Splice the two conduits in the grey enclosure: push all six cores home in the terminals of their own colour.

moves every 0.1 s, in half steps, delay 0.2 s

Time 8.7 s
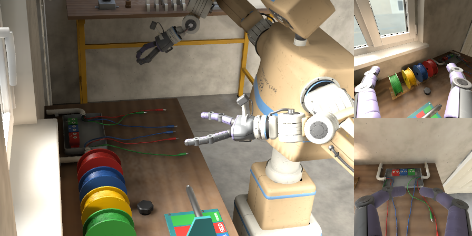C530 R471704714419558491488500599023t500480630i500519631e542650771 L520680554407522530531501595126t500575646i500426647e628689510

R502508502e492528501 L502508500e510490498
R502522500e486556504 L502522500e518490499
R502536502e485574504 L503534504e516504499
R500546502e484580503 L503544504e514516502
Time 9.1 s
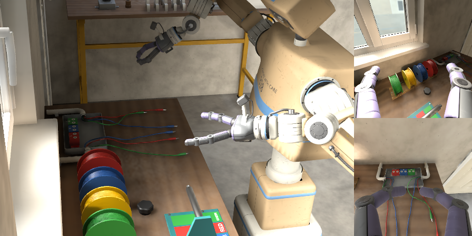C530 R471706714419558491488500599023t500480630i500519631e541655771 L520682553407522530531501595126t500575646i500426647e630688510

R502554502e484582503 L502554502e514522502
R502552502e486576500 L502552500e511528502
R502540502e490562500 L502542500e504528501
R502534500e491552497 L502534502e502524500
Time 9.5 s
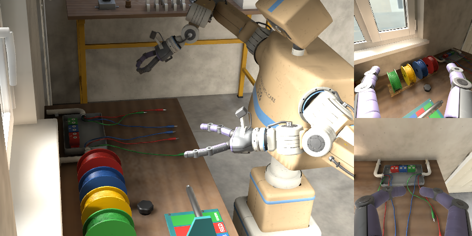C530 R471715714419558490488500599023t500480630i500519631e539668772 L520691554407522530531501595126t500575646i500426647e633691510

R502540500e491556497 L502542502e502528500
R502544502e491558497 L502544502e502532500
R502542502e494552499 L502540500e502530502
R502536502e496540499 L502534502e502524502
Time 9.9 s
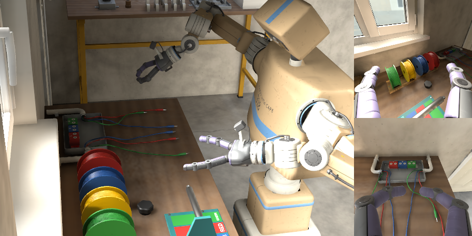C530 R471725714419558491488500599023t500480630i500519631e537684772 L520702554407522530531501595126t500575646i500426647e634699510

R502530500e498532498 L502532502e502520500
R502532500e498534498 L502532502e502522502
R502528500e498536498 L502528502e500522502
R502516502e498524498 L502516502e505508503
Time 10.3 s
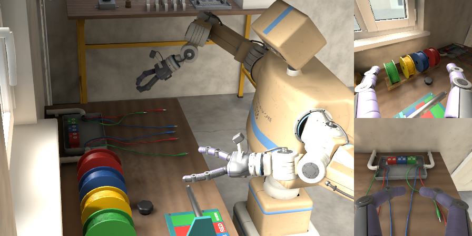C530 R471732714419557491488500599023t500480630i500519631e536689772 L520708554407522530531501595126t500575646i500426647e635703511

Le503488504
hold
hold
hold
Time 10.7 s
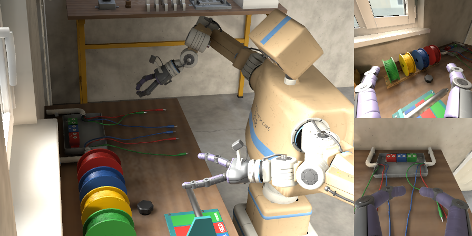C530 R471736714419557491488500599023t500480630i500519631e536694772 L520713554407522530531501595126t500575646i500426647e636704511

R502498500 L502498500
R502500510501500492500
R502504528504498475500e518488511
R501514546506496459500e525482514
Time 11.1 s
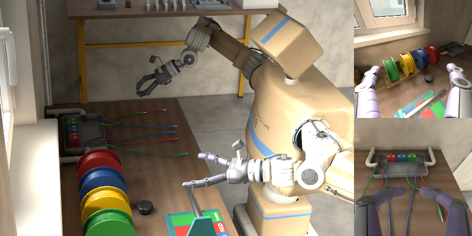C530 R471737714419558491488500599023t500480630i500519631e536694772 L520713554407522530531501595126t500575646i500426647e636703512

R501522555505494455500e520484509
R501534557505494455500e511484502
R501544557507494454500e499478492
R501552557509494454500e485476480
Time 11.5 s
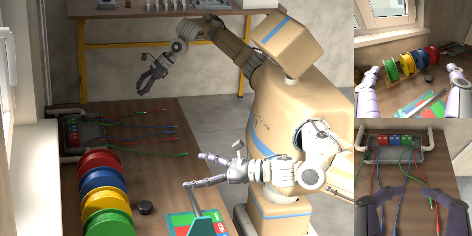C530 R471742725442581491485500599023t500480630i500519631e541691774 L520713554407522530531501595126t500575646i500426647e636704512

R500558553509494454500e473474468
R500564549509496454500e458476454
R498566541511496456500e446480438
R499562531512496458500e437488425
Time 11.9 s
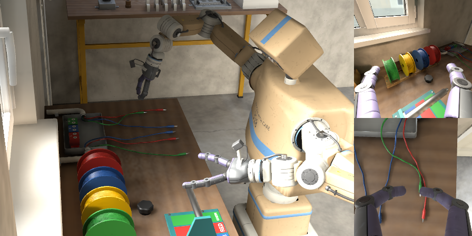C530 R472754735468595493481500598023t500480630i500519631e538687771 L520713554407522530531501595126t500575646i500426647e636704512

R499552518510496464500e437500421
R499534508506496475500
R501516504504498487500
hold
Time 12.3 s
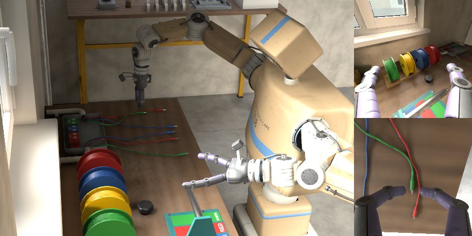C530 R472767741499600500477500597023t500480630i500519631e524685754 L519713554407522530531501595126t500575646i500426647e637703512

hold
hold
hold
hold
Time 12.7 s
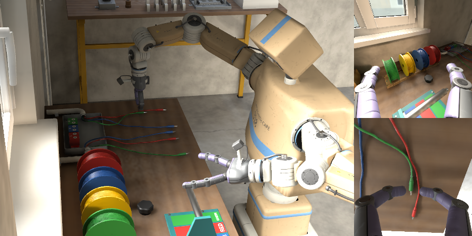C530 R472767741500600501477500597023t500480630i500519631e523686752 L520713554407522530531501595126t500575646i500426647e637703512

R500498500
hold
R502498500
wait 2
R507516495
R511534490
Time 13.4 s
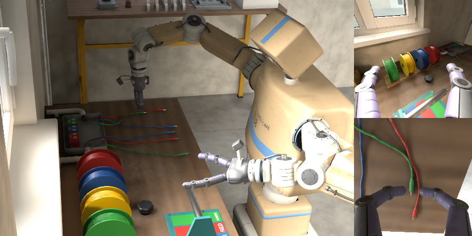C530 R471767741500600501477499597023t500480630i500519631e523686752 L520713554407522530531501595126t500575646i500426647e637703512

R509532494
R504518499
R502506500
R502500498
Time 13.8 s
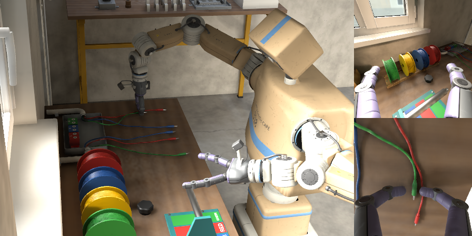C530 R473773740500600501477499597023t500480630i500519631e522688753 L520713554407522530531501595126t500575646i500426647e637703512

R504498489
R507498481
R506500485
R505504493
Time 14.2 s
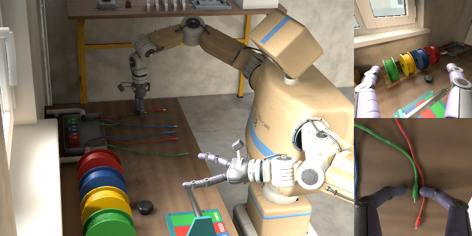C530 R473774739500600501477499597023t500480630i500519631e522689753 L520713554407522530531501595126t500575646i500426647e637703512

R502508500
R502508502
hold
hold
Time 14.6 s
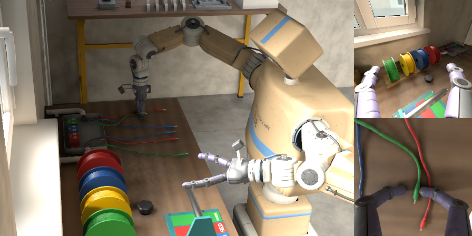C530 R473775736500600501477499597023t500480630i500519630e522689753 L520713554407522530531501595126t500575646i500426647e637703512

Rt500506500i500495500
hold
hold
Rt500503501i500496501
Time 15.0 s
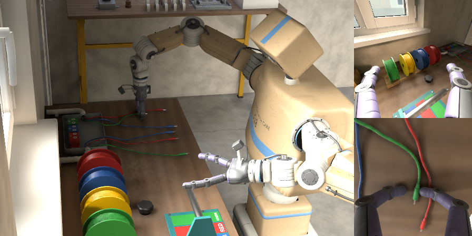C530 R473775736500600501477499597018t500483629i500518630e522689753 L520713554407522530531501595126t500575646i500426647e637703512

Ri500496501
Rt500502501i500496501
Rt500503500i500495500
Rt500503500i500495500
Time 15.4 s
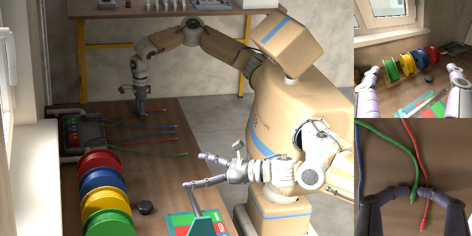C530 R473775736500600501477499597011t500487630i500514630e522689753 L520713554407522530531501595126t500575646i500426647e637703512

Rt500503500i500495500
Rt500502499i500495498
Rt500506496i500489494
Rt500509494i500485490
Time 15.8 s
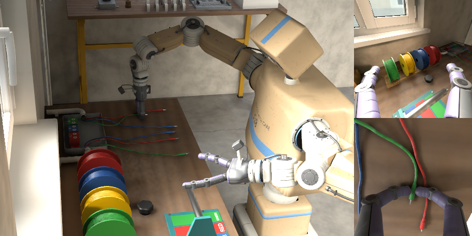C530 R473775736500600501477499597006t500489630i500511631e522689753 L520713554407522530531501595126t500575646i500426647e637703512

Ri500485492
hold
hold
R500482498495506509500t500512492i500480487
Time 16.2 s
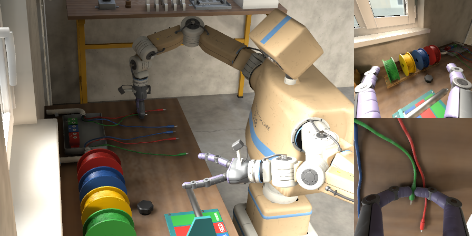C530 R473775737500600501477499597003t500490629i500510629e522689753 L520713554407522530531501595126t500575646i500426647e637703512

R495462497493512519500t500514491i500477484
R484444490493518532500t500515490i500477483
R471436484494522539500i500477483
R455438475494520541500
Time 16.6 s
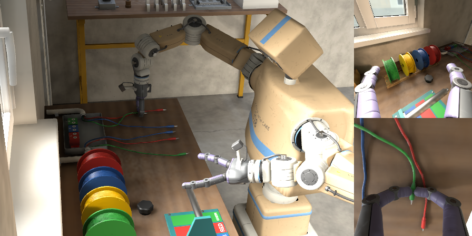C530 R472771736491600498483500598002t500491629i500509629e527688760 L520713554407522530531501595126t500575646i500426647e637703512

R442442469497518543500
R432448464497518545500
R427454461499516545500
R425462461501514544500e479494471
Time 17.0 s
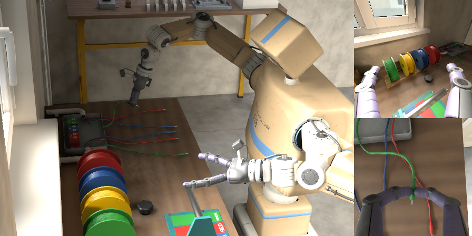C530 R462760731465594498495500600002t500491629i500509630e530686763 L520713554407522530531501595126t500575646i500426647e637703512

R423468460501514546500e474496464
R421474462502512548500
R419480462504512548500
R421486464506510548500
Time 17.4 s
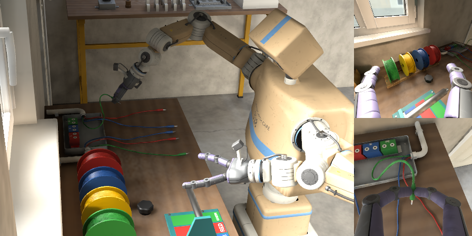C530 R446751723438578504507500600002t500491629i500509630e527685758 L520713554407522530531501595126t500575646i500426647e637703512

R424492466508510547500
R429498471508508547500
R431504473508506549500
R438510477508506549500e466562451
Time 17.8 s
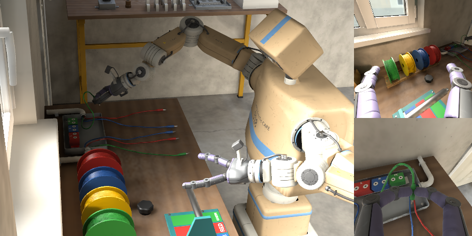C530 R428747716416554512514501599002t500491629i500509630e519689748 L520713554407522530531501595126t500575646i500426647e637703512

R444516480512506549500
R456518489519504542500e474562441
R466514491523502533500e482554440
R484508499517500520500
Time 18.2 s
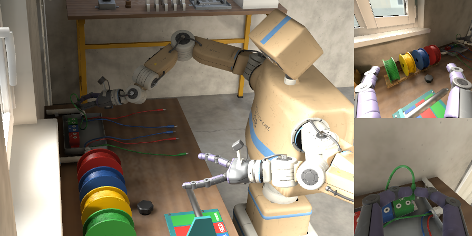C530 R414749710404522519520500598002t500491629i500509630e513700737 L520713554407522530531501595126t500575646i500426647e637704512

hold
R502498502
hold
hold
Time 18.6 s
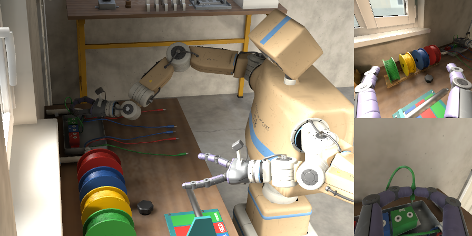C530 R409750709402505521521493598002t500491629i500509630e510706729 L520713553407522530531501595126t500575646i500426647e637704512

hold
R503498504
hold
hold
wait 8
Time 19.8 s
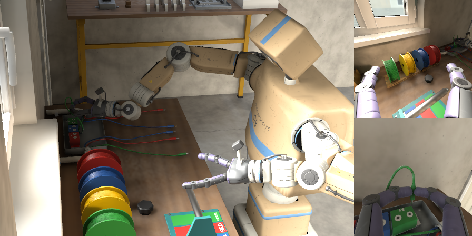C530 R409751709402505521521492598002t500491629i500509630e510706729 L520713554407522530531501595126t500575646i500426647e637704512

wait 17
R500520502
R500538500e498538490
R500538500e498542490
R503524504
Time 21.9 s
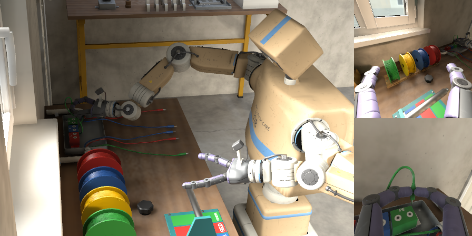C530 R409752709402505521521493598002t500491629i500509630e510707729 L520713554407522530531501595126t500575646i500426647e637704512

R505514503
R505508503
hold
R502504502
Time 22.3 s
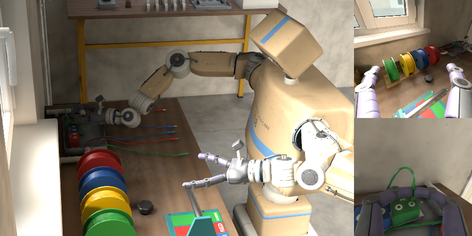C530 R409758709402505521521492598002t500491629i500509630e510713728 L520713554407522530531501595126t500575646i500426647e637703512

hold
hold
R505508503t500517488i500473479
R505514503t500519486i500471476
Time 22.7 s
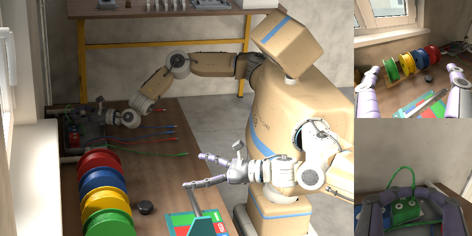C530 R409759709402505521521493598002t500491629i500509630e510713727 L520713553407522530531501595126t500575646i500426647e637703512

R506522501i500470475
R506528501502500500500t500519485
R506530501t500520485
R507534503
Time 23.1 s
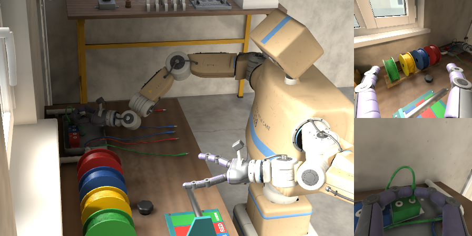C530 R409760709402504521521493598001t500491629i500509630e510714727 L520713553407522530531501595126t500575646i500426647e637703512

hold
R504524501
hold
hold
R504512501
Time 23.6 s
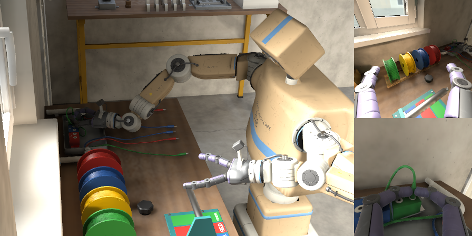C530 R410762709402503522521493597001t500492629i500509630e510717726 L520713553407522530531501595126t500575646i500426647e636703511

R502500502
R502494502
R502492502
R502492502
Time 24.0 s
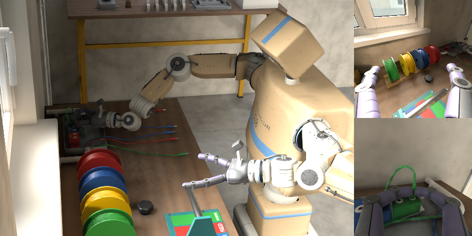C530 R410762709402505521521493598001t500492629i500509630e510716726 L519713554407522530531501595126t500575646i500426647e636703511

hold
hold
Rt500517486i500472477
R500496502t500507494i500485489
Rt500494500i500503498
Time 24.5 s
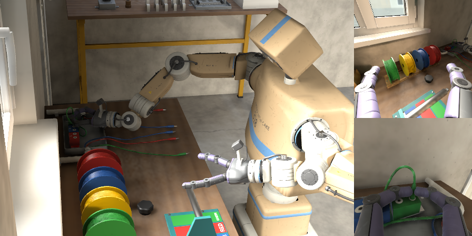C530 R410761709402505521521492598001t500491629i500509630e510715727 L520713554407522530531501595126t500575646i500426647e637703512

R502498502t500489502i500510501
R504498501t500488502i500512501
R506500501498500498500t500492501i500510502
R510498500491500495500i500504501
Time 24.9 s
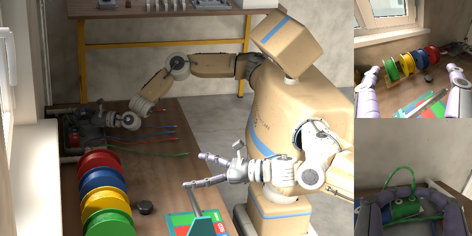C530 R410761709402504521521492598009t500486629i500512629e510715727 L520713554407522530531501595126t500575646i500426647e637703512

R516496499484498490500i500500501
R536492494484494476500i500499500
R555490489488492461500t500501500
R572484479491490455500
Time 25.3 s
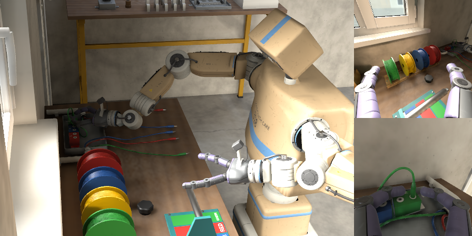C530 R412761708403512520520498598025t500478630i500520631e511710733 L520713553407522530531501595126t500575646i500426647e637703512

R583482473492488453500t500501500
R594480467494486452500t500501500
R602482464496488452500
R611484460496488452500e498462488
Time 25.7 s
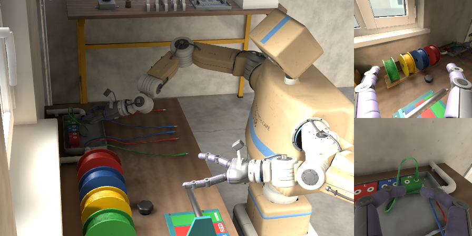C530 R427759703410542510511500599024t500480630i500520631e515705745 L520713554407522530531501595126t500575646i500426647e637703512

R615486457498488452500e500436476
R616486455501488453500e505412465
R616488455503490455500e510406458
R620492455503490457500e517404455
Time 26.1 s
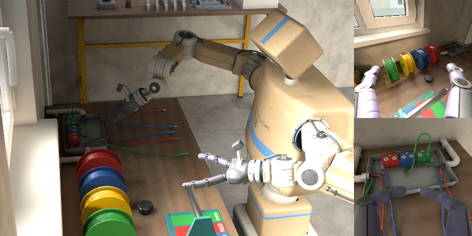C530 R447757695425566501502500600023t500480630i500520631e515698744 L520713554407522530531501595126t500575646i500426647e637703512

R618496455504488459500e521414454
R618500453504488459500e523424454
R618502451504488459500e519444454
R616506451504486461500e509470456
